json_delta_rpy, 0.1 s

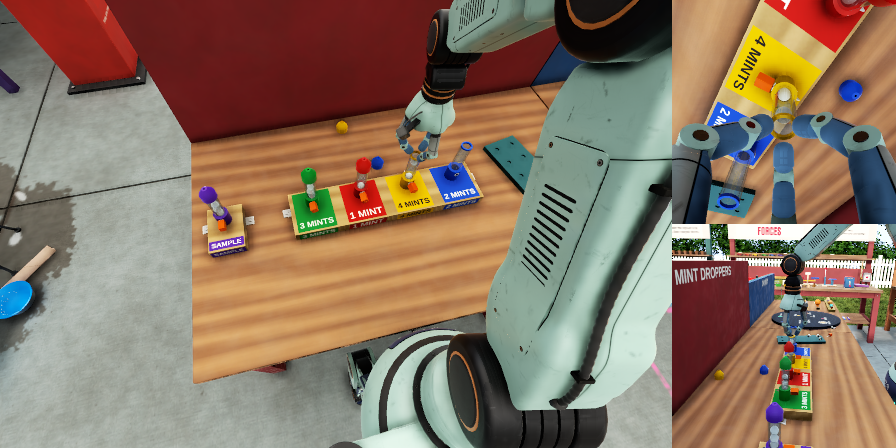R 443 -101 162, -1 0 -100, 100 2 -1, 19, tips 0 -18 146, 14 8 146, -15 8 146. Base. Head -14 62. Camera 34 195 685, 45 -11 -88, -24 -97 0

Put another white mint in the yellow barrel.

{"arm": {"grip": 0.22, "thumb": {"thumb_x": 0.0, "thumb_y": 1.4, "thumb_z": -0.2}}}
